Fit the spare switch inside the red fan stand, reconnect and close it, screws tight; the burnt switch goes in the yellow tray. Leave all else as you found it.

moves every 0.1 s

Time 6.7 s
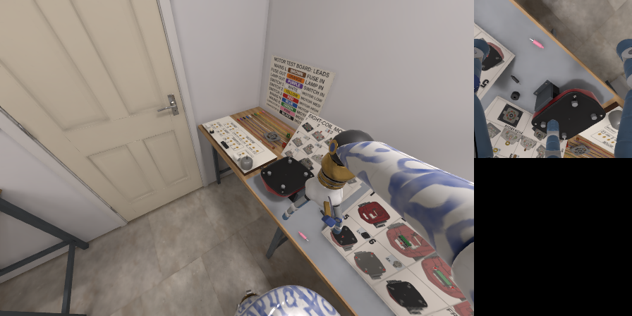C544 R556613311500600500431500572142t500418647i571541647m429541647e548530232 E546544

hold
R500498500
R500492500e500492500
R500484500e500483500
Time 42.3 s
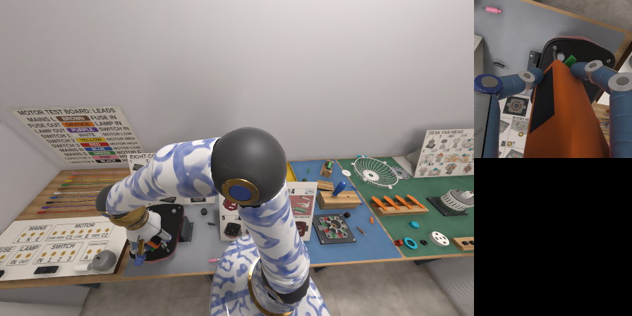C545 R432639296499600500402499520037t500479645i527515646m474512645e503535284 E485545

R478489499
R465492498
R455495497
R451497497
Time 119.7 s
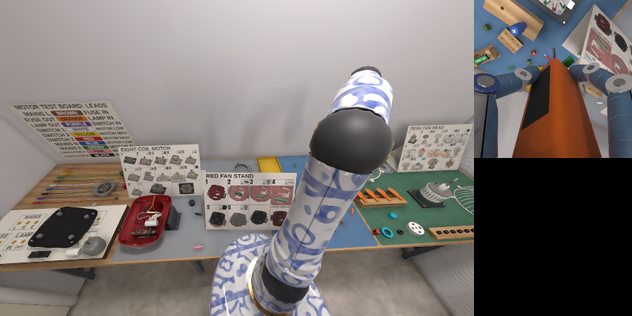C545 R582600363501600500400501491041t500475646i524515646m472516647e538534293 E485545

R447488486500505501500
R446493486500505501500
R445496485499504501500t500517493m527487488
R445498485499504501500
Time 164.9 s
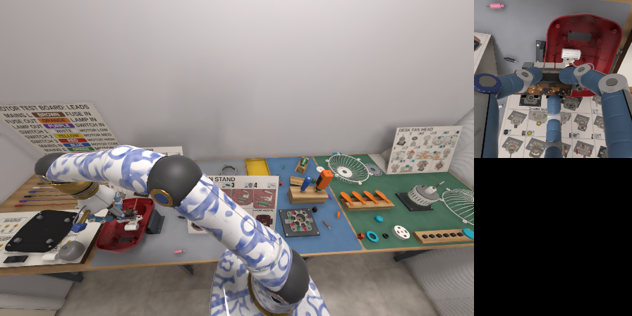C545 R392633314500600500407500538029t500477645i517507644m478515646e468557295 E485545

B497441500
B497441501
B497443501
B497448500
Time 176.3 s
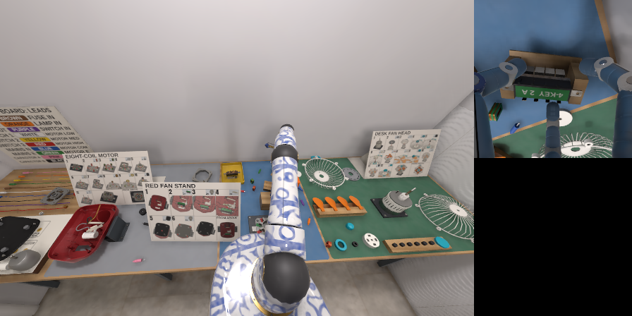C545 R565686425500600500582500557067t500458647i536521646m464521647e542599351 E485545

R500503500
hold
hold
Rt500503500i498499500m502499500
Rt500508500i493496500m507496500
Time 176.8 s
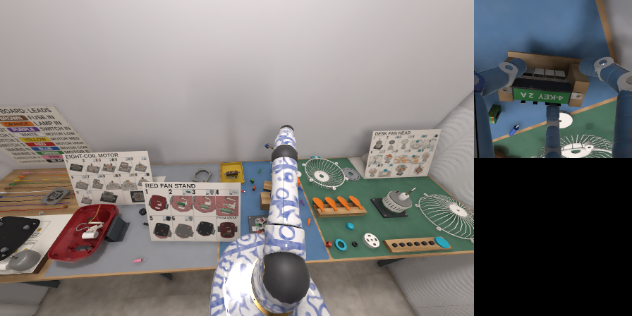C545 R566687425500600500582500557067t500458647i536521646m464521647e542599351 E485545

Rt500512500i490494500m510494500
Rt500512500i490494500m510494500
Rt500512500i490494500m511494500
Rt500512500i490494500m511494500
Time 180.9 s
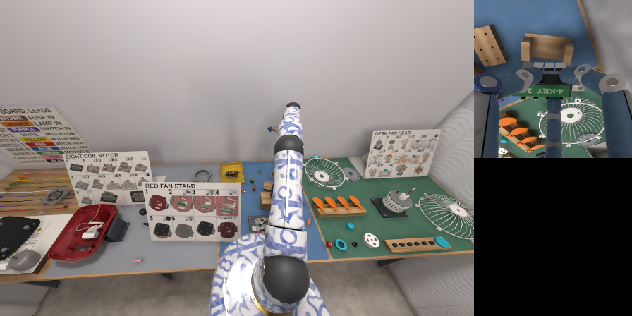C545 R565656425499600500582500557029t500478645i517507644m478514646e541585347 E485545

B494526500
R498499499500500499500 B492535500
B491541500
B491544500
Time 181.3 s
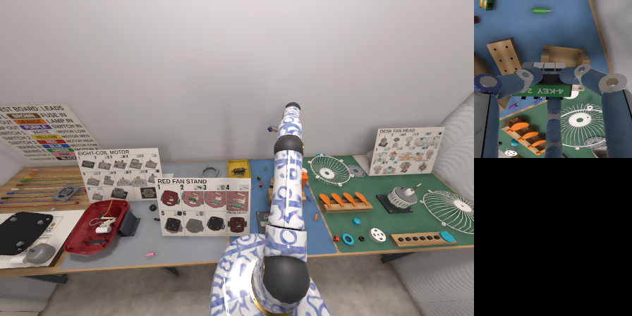C545 R566656425500600500582500557029t500478645i517507644m478514646e539585346 E485545

B491545500
B491543500
B492538500
B494529500
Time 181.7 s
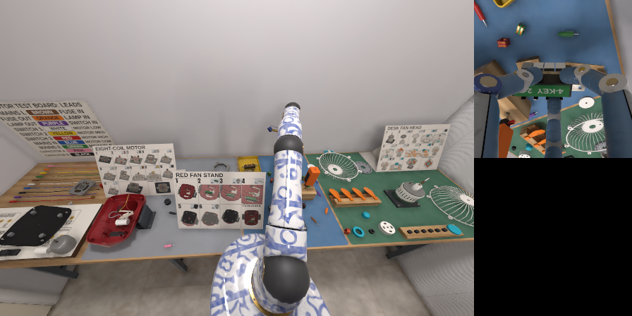C545 R566656425500600500582499557029t500478645i517507644m478514646e542585348 E485545

B496519499
B498510500
B504510500
B514519500
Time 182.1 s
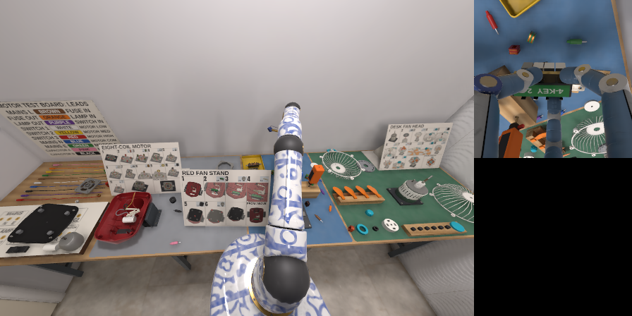C545 R565656425500600500582500557029t500478645i517507644m478514646e540585348 E485545

B522531500
B528539500
B529541500
B528538500
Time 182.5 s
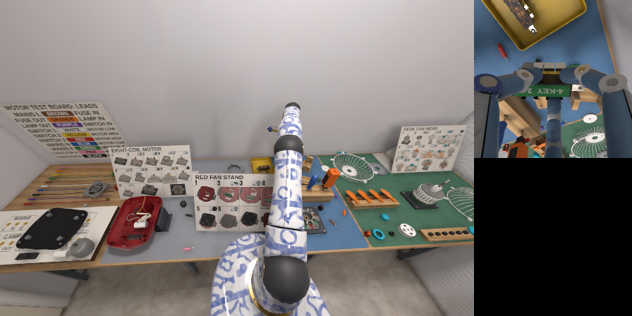C545 R566656425500600500582500557029t500478645i517507644m478514646e539585348 E485545

B523531500
B515520500
hold
hold
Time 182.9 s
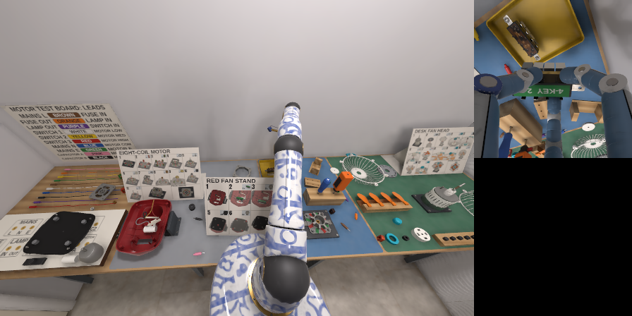C545 R566656425501600500582499557029t500478645i517507644m478514646e542585347 E485545

hold
hold
hold
hold
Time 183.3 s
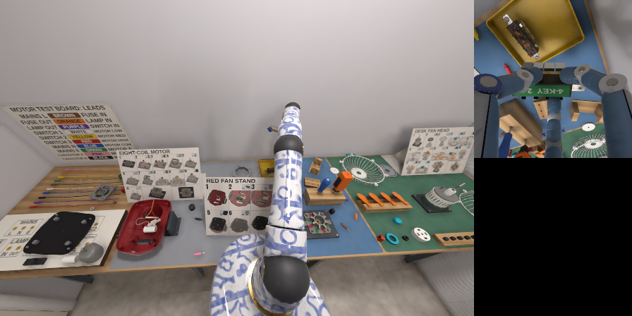C545 R566656425500600500582500557029t500478645i517507644m478514646e541585347 E485545

hold
hold
R494496496500498500500
R487492491500496500500
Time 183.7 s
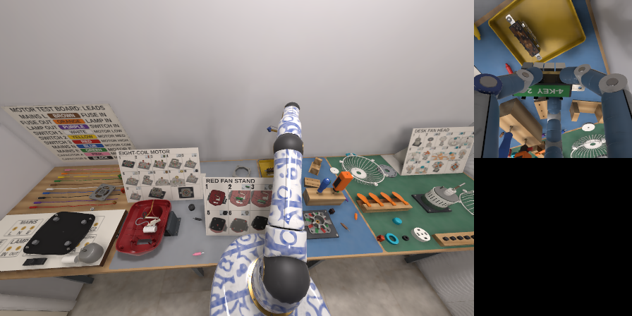C545 R564655424500600500581500559029t500478645i517507644m478514646e540583347 E485545

R476485483500492500500
R467480477500489500500
R461477473500487500500i496501499
R459476471500486500500
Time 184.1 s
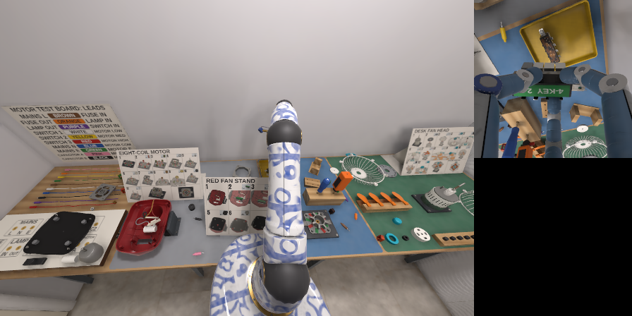C545 R550647414500600501570499571029t500478645i517508644m478514646e531565338 E485545

R458476471499486500500
R458476471499486499500i496500499
R458476472499486500500
R458476471499486500500
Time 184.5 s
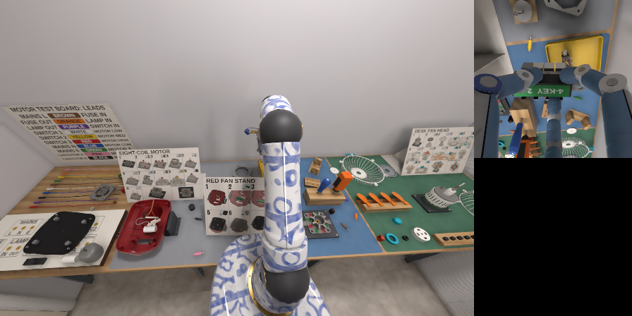C545 R532636402501600502554498584029t500478645i517507644m478514646e523551325 E485545

R458475471499485500500
R458475471499485500500
R458476472499486500500
R458476472499486500500
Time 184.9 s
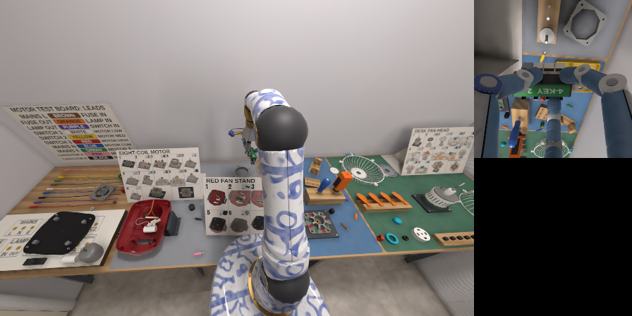C545 R513626390501600502534498594029t500478645i517507644m478514646e519541311 E485545

R458476472499486500500
R458477472499486500500
R458481471499486500500
R456487470499486500500
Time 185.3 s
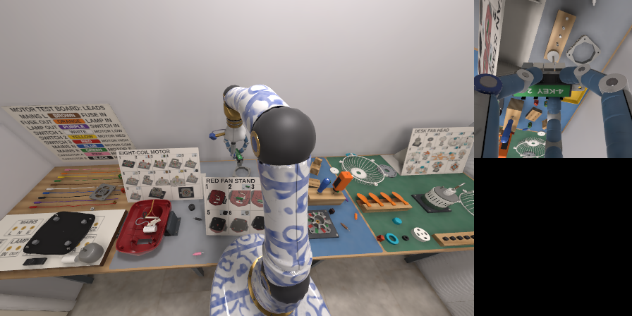C545 R495617377501600502513498599029t500478645i517507644m478514646e517536300 E485545

R456493469499486500500
R455497470500486500500
R454499469500486500500
R455500469499486499500
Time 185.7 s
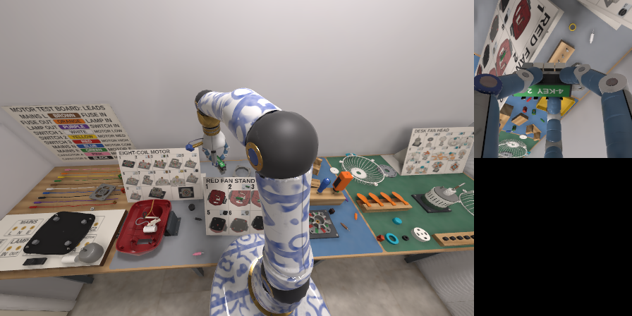C545 R478616365501600503495498600029t500478645i517507644m478514646e514534293 E485545

R455500469499486499500
R454500469499486500500
R454500469500486501500
R455500469500486500500
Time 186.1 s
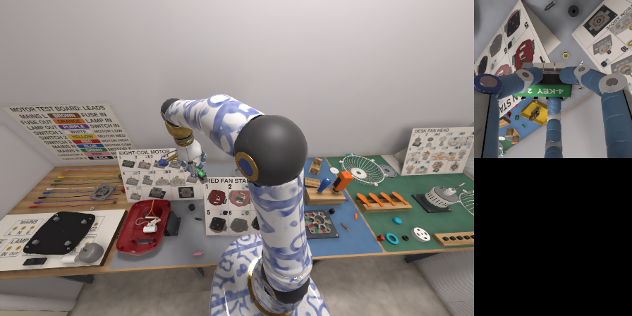C545 R455616350502600503471498596029t500478645i517507644m478514646e510534291 E485545

R456505470499486500500
R457511471499486500500
R459519473500486500500
R461526473500486500500
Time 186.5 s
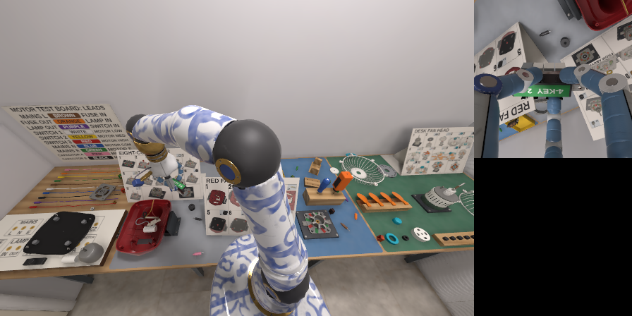C545 R437623337503600503451499587029t500478645i517507644m478514646e503537292 E485545

R462530474500486500500
R463530475500486500500
R462531475500486501500
R462531475500486501500
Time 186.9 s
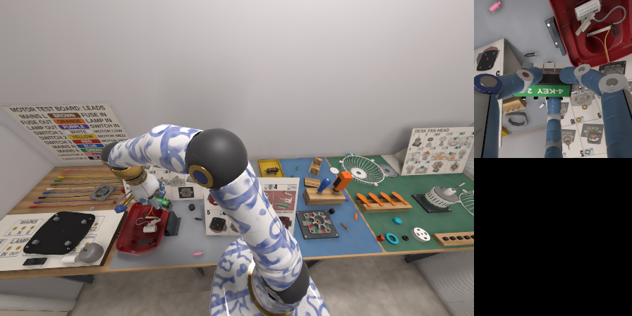C545 R421636326502600503434499575029t500478645i517507644m478514646e491543295 E485545

R462531474500485500500
R462531475500485500500
R462531475500486500500
R464531475500486500500
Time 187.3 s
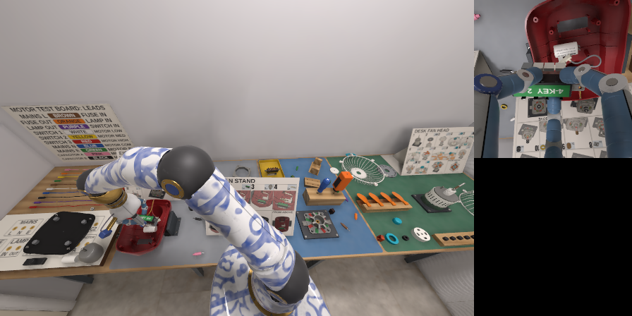C545 R404650315503600503419501559029t500478645i517507644m478514646e477552296 E485545

R467532478500487501500
R470533481500488501500
R479526487500490501500
R488518492500494501500
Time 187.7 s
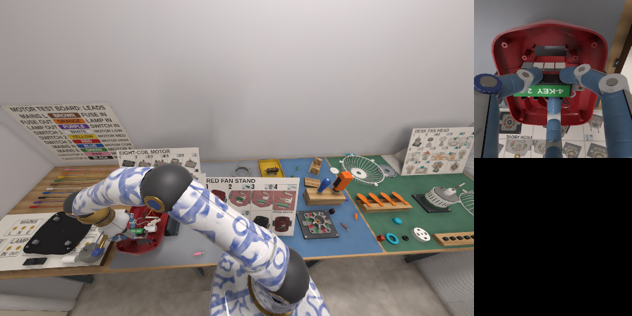C545 R393662307503600503411501545029t500478645i517507644m478514646e466564296 E485545

R496508497500497501500
R499502500
Ri496501498
hold
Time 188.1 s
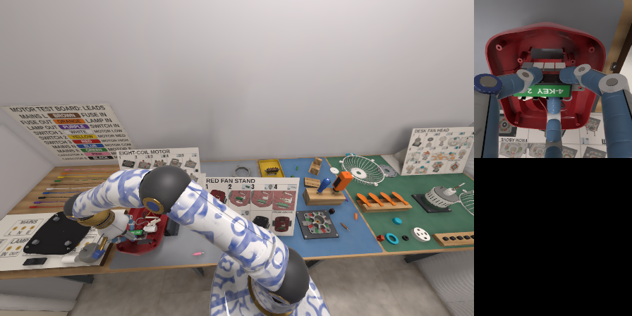C545 R392664307502600503410500544028t500478645i517507644m478514646e464565296 E485545

hold
Ri496501499
hold
hold
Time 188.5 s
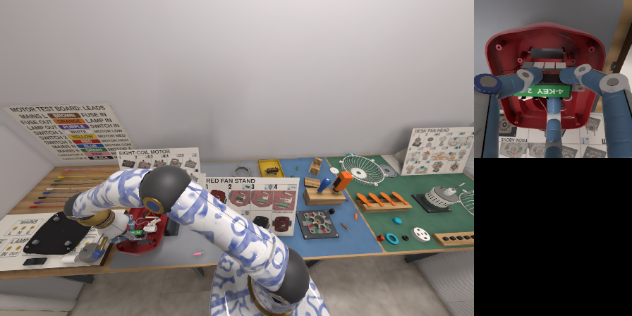C545 R393664307502600503410500544029t500478645i517508643m478514646e464565296 E485545

hold
R500503501501501499500
R500507501502501499500
R499512500502501500500
R500517500502501500500
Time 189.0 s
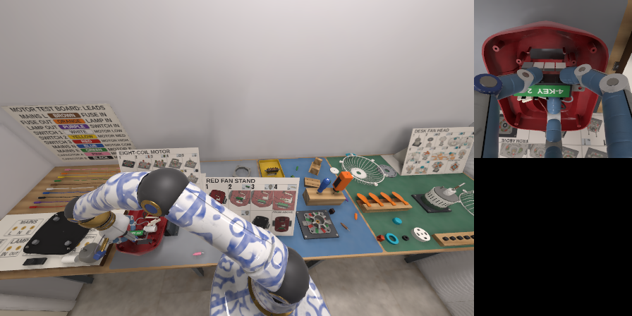C545 R392667307503600505411500545029t500478645i517508643m478514646e463567295 E485545

R500520501
R500520501
R500516500501500500500
R500510499
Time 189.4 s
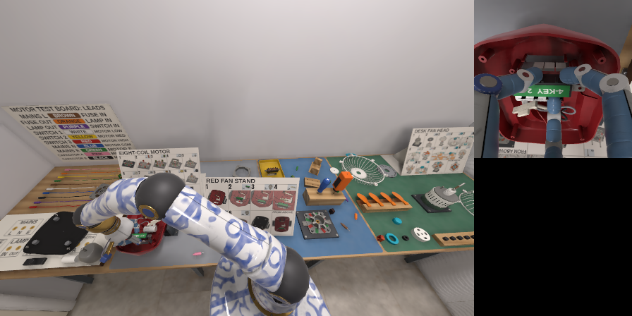C545 R392675308503600507411500546029t500478645i517508643m478514646e460570295 E485545

R500505499500500500500
hold
hold
R501499500
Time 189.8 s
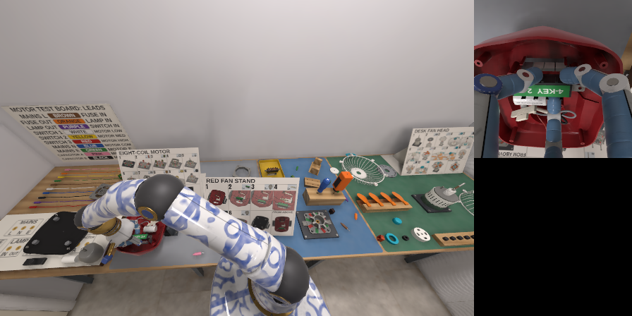C545 R392677308503600507411500546029t500478645i517508643m478514646e460571295 E485545

hold
hold
R500501500
R499502500
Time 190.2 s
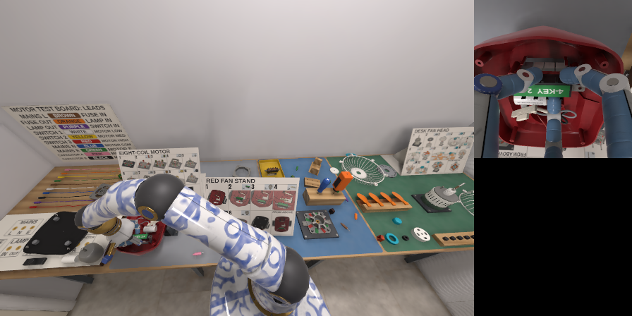C545 R393677308503600507411500546029t500478645i517508643m478514646e460571295 E485545

R499504500499500501500
R499505500499500502500
R500506500
R500506500
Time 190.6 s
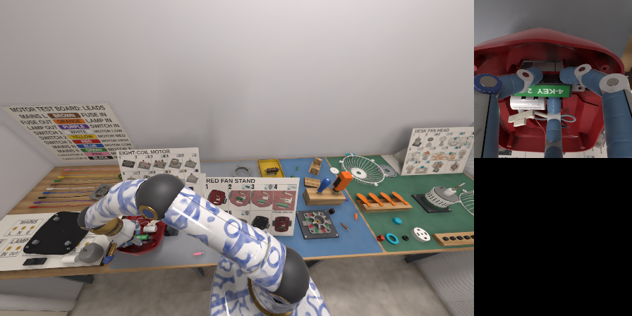C545 R392679308502600506411499546029t500478645i517508643m478514646e460572296 E485545

R500506500
R500506500t500505499i497501500m509494497
R500505500t500503499i498502500m507495497
R500503500
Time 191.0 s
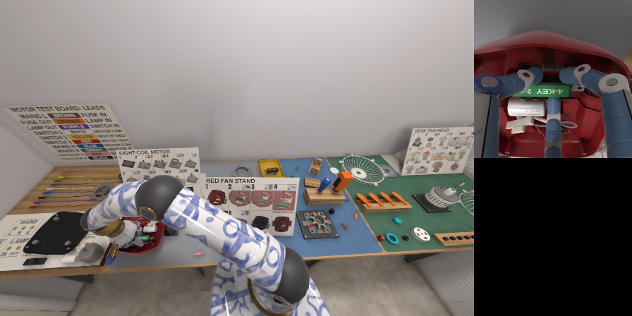C545 R392681308502600506411499546028t500478645i517507644m478514646e459573296 E485545

Rt500504499i497501500m508494497
hold
hold
Rt500502500i499501500m504497499
Rt500500499i500500499m501500500
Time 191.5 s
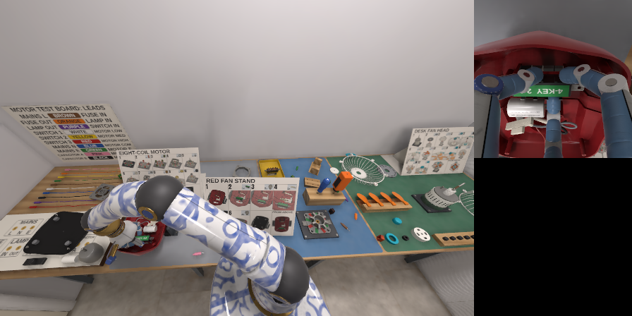C545 R392682308502600506411499546028t500478646i517507644m477514646e459573296 E485545

Rt500499500i501501500m499500500
Rt500498500i502501500m499501500
Rt500497500i503502500m499501499
Rt500497500i503502500m498501499
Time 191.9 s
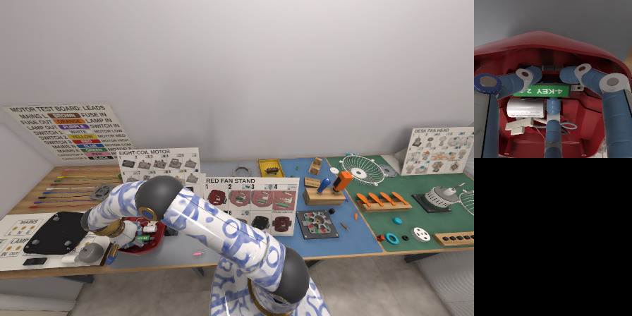C545 R392682308502600506411499546032t500476646i518508644m475515647e459573296 E485545

Rt500496499i504503500m498502499
Rt500498500m498501500
Rt500497500i504503501m499500500
Rt500497501i504504502m500499500
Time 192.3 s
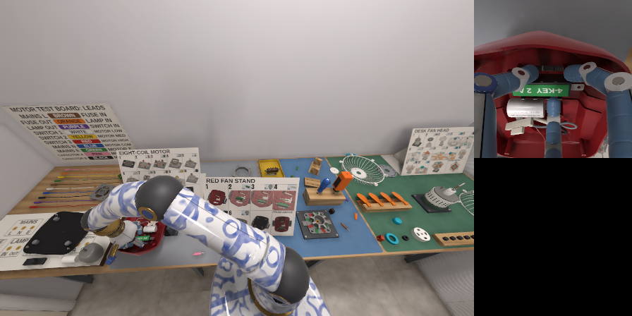C545 R392682308502600506411499546039t500473645i522510644m473517646e459573296 E485545

R500499500
R500497500i503504502
R500493500i503504502
R500489500i503504501
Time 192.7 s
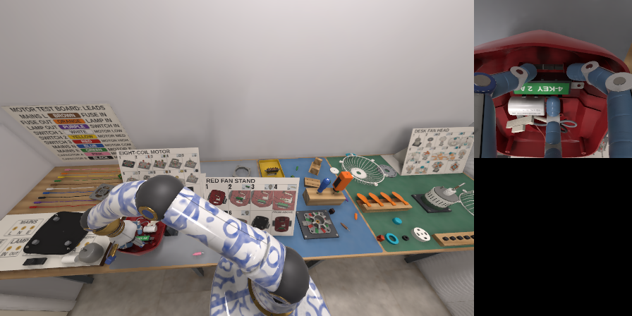C545 R392680308501600506411499545043t500470646i525513646m473516646e459572296 E485545

R500483499t500494500i509507501m495502500
R500477499t500488500i511507500m490505500
R500477500t500488500i510506500m490506500
R500481501m493504500
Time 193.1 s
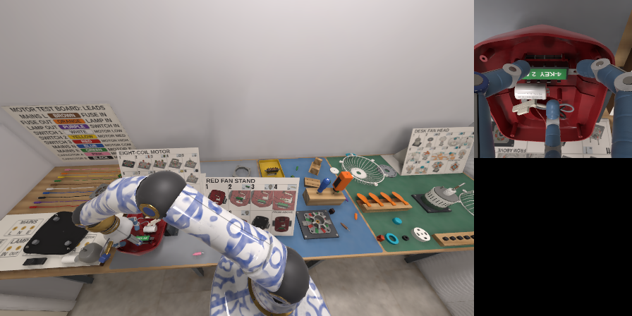C545 R392672307501600506411498545063t500460646i535520647m466520646e462568295 E485545

R500489500
R501495500
hold
hold
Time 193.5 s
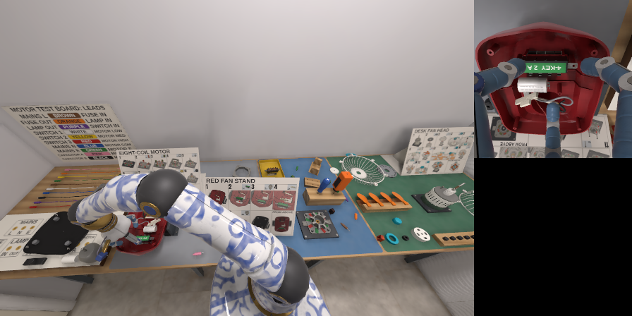C545 R392669307501600506411499546069t500458646i537522647m463521646e463567295 E485545

hold
R500498500
R500495500
hold
hold
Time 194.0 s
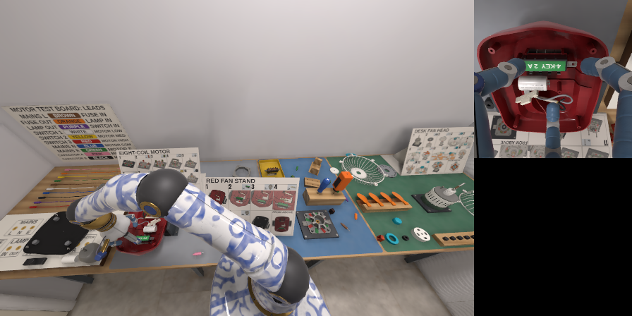C545 R392668307501600506411499546069t500458646i537522647m463521646e463566295 E485545

hold
Rt500497501i502501501m498501501
Rt500488503i510505503m490506503
Rt500474503i522512503m478513503
Rt500469500i527516500m473515500
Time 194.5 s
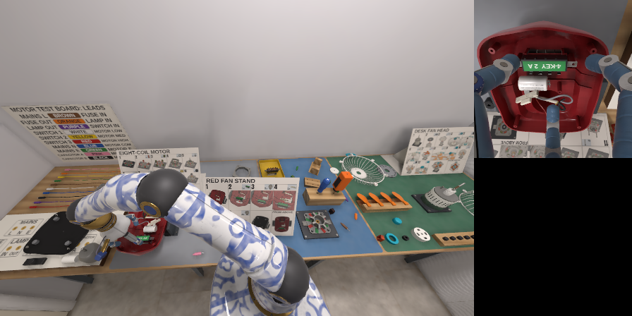C545 R392668307502600506411499546091t500446649i546527649m454527649e463566295 E485545

Rt500474498i525514497m475514497
hold
Rt500492498i507504498
hold
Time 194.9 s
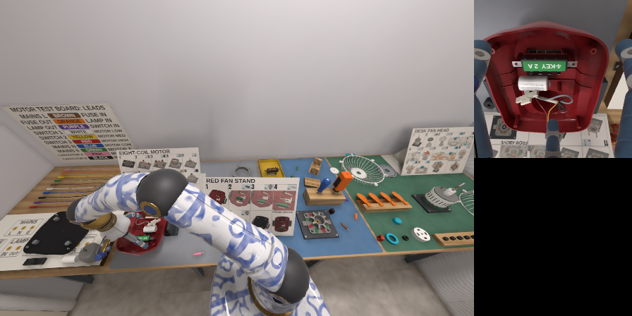C545 R392668307502600506411499546142t500420647i570540647m430540647e463566295 E485545

hold
hold
R505495504500498500500t500509500i495498500m505497500
R512490508500496499500t500513500i490495500m510494500
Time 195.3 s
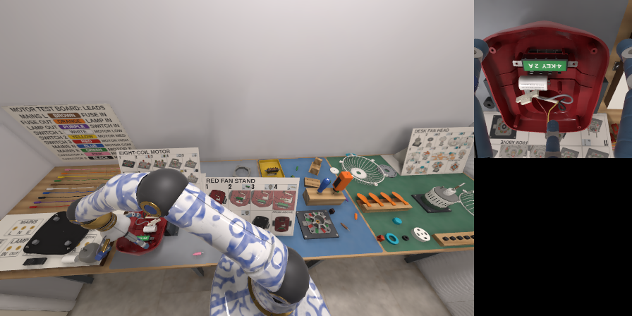C545 R392668308502600506411499545142t500418646i571541647m429541646e464566295 E485545

R522481516500493499500t500512500i490494500m511494500
R531475521499490498500t500509500i491495500m510494500
R536471525499489497500t500506500i491495500m510494500
R538469526499489497500t500505500i491495500m510494500
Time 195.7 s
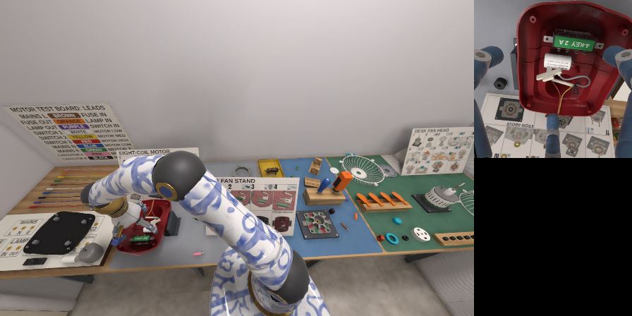C545 R405657316503600506405501532116t500434647i558533647m444532647e474556299 E485545

R538468526499489496500t500505500i491495500m510494500
R539468526499488496500t500506500i491494500m510494500
R539468526499488496500t500507500i491494500m510494500
R538468526499488497500t500508500i491494500m510494499
